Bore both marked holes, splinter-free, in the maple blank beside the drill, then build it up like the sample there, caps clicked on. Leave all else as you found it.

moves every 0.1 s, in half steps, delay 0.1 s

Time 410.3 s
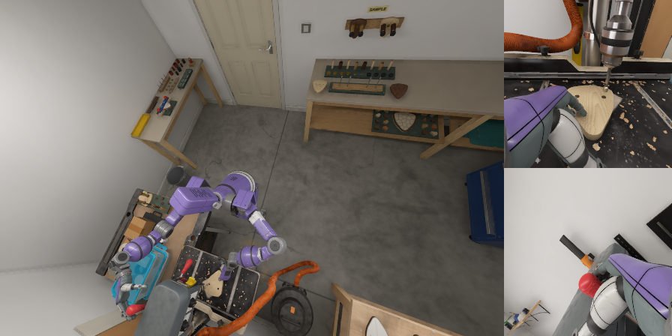C564 R326704196595509470471491405096t515488623i521606624m504606625r488607622e297766275 L372830212442581512513495599057t515502625i515404625m506457574r490460566e475779251

hold
hold
Li499500501
hold
hold
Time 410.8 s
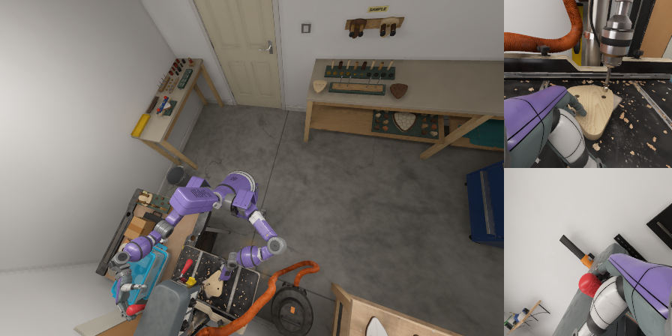C564 R326704196595509470471491405096t515488623i521606624m504606625r488607622e297766275 L372830212442581512513495599057t515502625i515404625m506457574r490460566e475779251

Li499500500
hold
Li499500500
hold
hold
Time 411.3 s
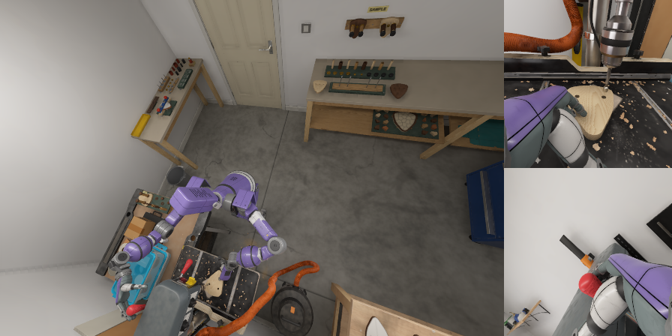C564 R326704196595509470471491405096t515488623i521606624m504606625r488607622e297766275 L372830212442581512513495599057t515502625i515404626m506457574r490460566e475779251

hold
Li499500499
hold
hold
hold
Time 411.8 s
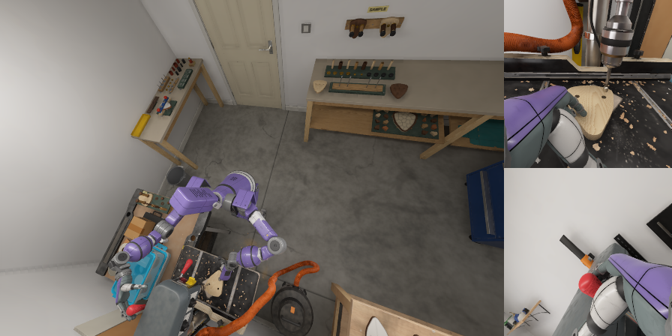C564 R326704196595509470471491405096t515488623i521606624m504606625r488607622e297766275 L372830212442581512513495599057t515502625i515404625m506457574r490460566e475779251

hold
hold
hold
hold
hold
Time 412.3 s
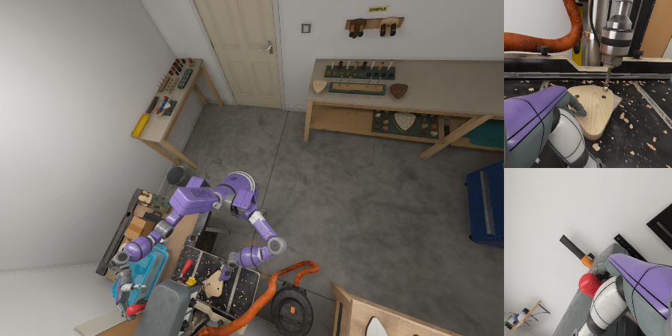C564 R326704196595509470471491405096t515488623i521606624m504606625r488607622e297766275 L372830212442581512513495599057t515502625i515404625m506457574r490460566e475779251

Li499501501
hold
hold
hold
hold
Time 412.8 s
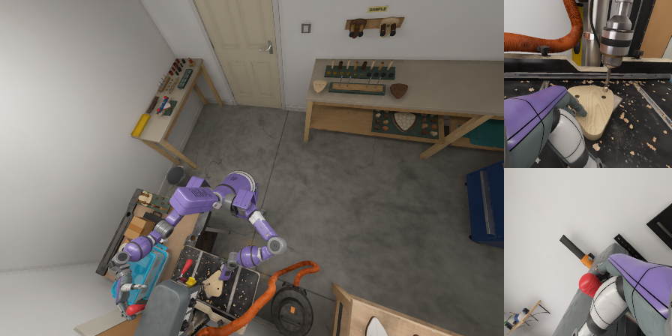C564 R326704196595509470471491405096t515488623i521606624m504606625r488607622e297766275 L372830212442581512513495599057t515502625i515404626m506457574r490460566e475778251

hold
hold
Li499500499
hold
hold
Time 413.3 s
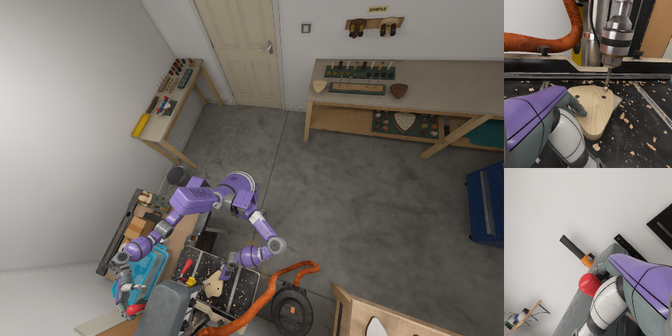C564 R326704196595509470471491405096t515488623i521606624m504606625r488607622e297766275 L372830212442581511513495599057t515502625i515405626m506457574r490460566e475779251

hold
hold
hold
hold
hold
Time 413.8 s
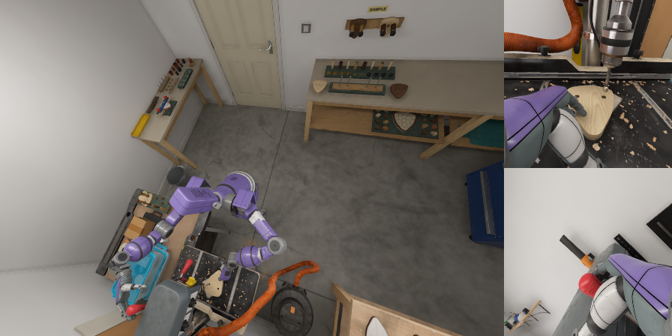C564 R326704196595509470471491405096t515488623i521606624m504606625r488607622e297766275 L372830212442581512513495599057t515502625i515404625m506457574r490460566e475779251

hold
Li499501501
hold
R488500501
R456498503
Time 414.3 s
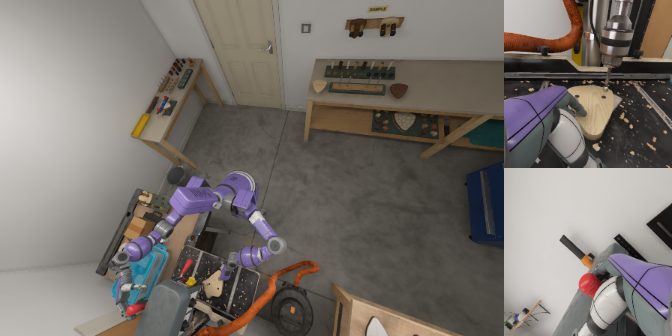C564 R326704196595509471471491405096t515488623i521606624m504606625r488607622e296765275 L372830212442581512513495599057t515502625i515404626m506457574r490460566e475779251

R435502520
R445522549496502501500
R474540571493502504500 Li498501499
R510556584491502504500
R535558587491500504500
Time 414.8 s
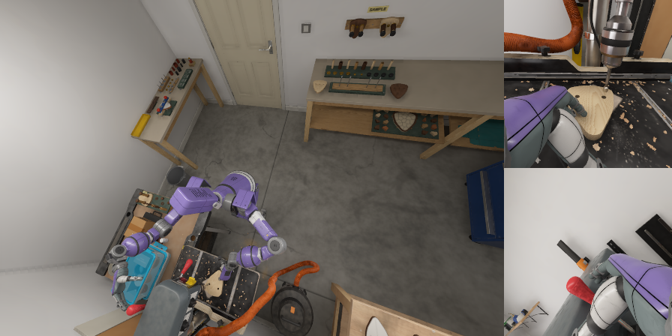C564 R315708205595509469470488405096t515488623i521606624m504606625r488607622e288774278 L372830212442581511513495599057t515502625i515405626m506457574r490460566e475779251

R546564590489500504500 Li499501500
R546560588489500504500
R546562588489500504500
R551560583489500504500
R565562574485500505500
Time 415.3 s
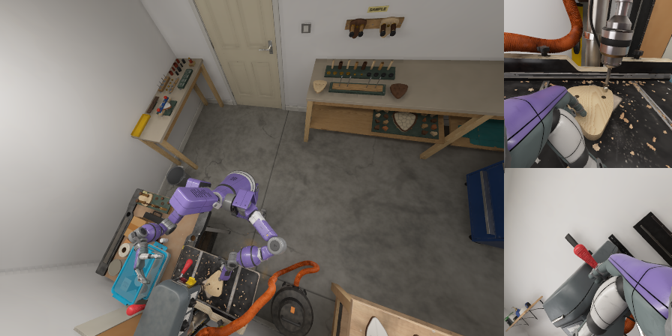C564 R325723228594509466468478408096t515488623i521606624m504606625r488607622e280799284 L372830212442581512514495599057t515502625i515404625m506457574r490460566e475779251

R580558556481502508500
R595554535477502509500
R603548514475504509500
R608542499473504510500
R603532486473504510500
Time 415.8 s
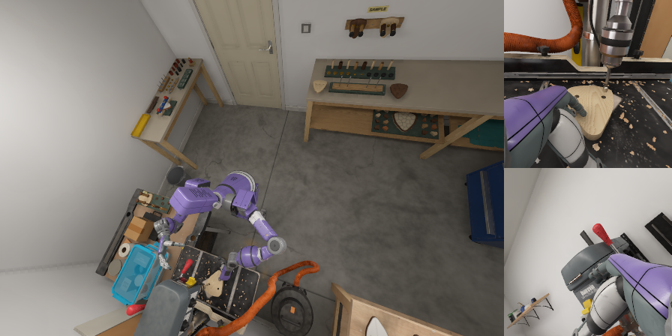C564 R346738240592508461467460415096t515488623i521606624m504606625r488607622e283815286 L372830212442581512513495599057t515502625i515404625m506457574r490460566e475778251

R593526474477502507500 Li499501501
R576522465485502505500
R554516458e531504483
R536512457e507494492 Li500501500
R519516465
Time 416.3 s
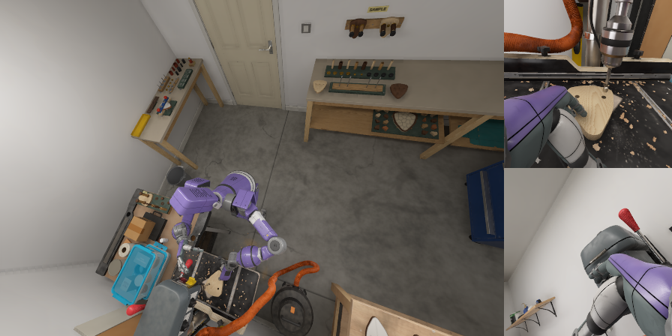C564 R368744233590507457468444424096t515488623i521606624m504606625r488607622e297822279 L372830212442581512513496599057t515502625i515405626m506457574r490460566e475779251

R511522477
R505530487
R501526494
R499520496 Li499501499
R501514504r497499500 L503498493
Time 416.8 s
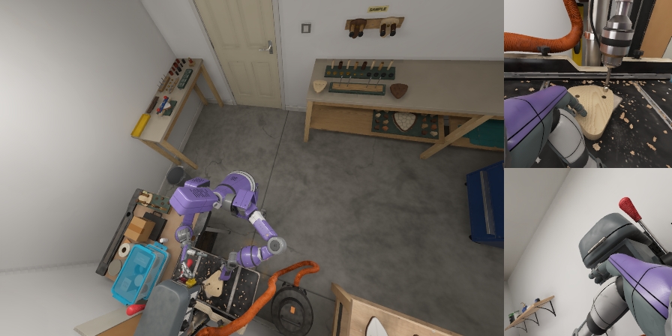C564 R371749228590507457468444424096t515488623i521606624m504606625r490607621e298825280 L372830212442581511513495599057t515502625i515404626m506457574r490460566e475778251

R505514532504500499500 L512484481
R508532545510502498500r498498500 L525476462i499500500e511484512
R504562530520504498500 L540480440e513490514
R499588504528506496500 L546492427500504502500t500503500i500496501e508496509
R494602491532506497500r500501500 L537502426501514504500t500506500i501493500
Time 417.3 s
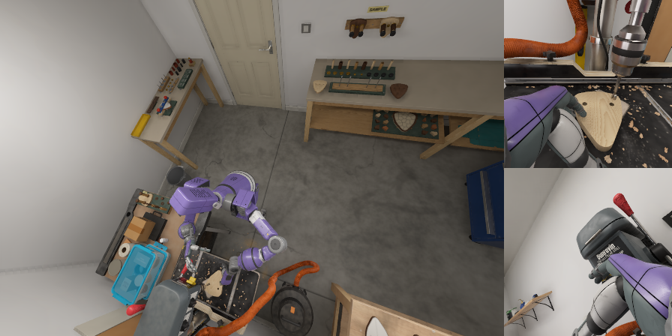C564 R372757234589509456466450421096t515488623i521606624m504606625r487606621e299831283 L377827204443581512513494599056t515502625i514405625m506457574r490460566e476777253

R494604489532506497500r501501500e500550547 L521506438499524504500
R494604489532508497500e500548547 L508508451499530504500
R494606489532508497500e502546549 L501506459499532504500
R494604489532508497500e505542550 L498506464499534506500
R491602488532506495500e503536551 L498508464499534506500
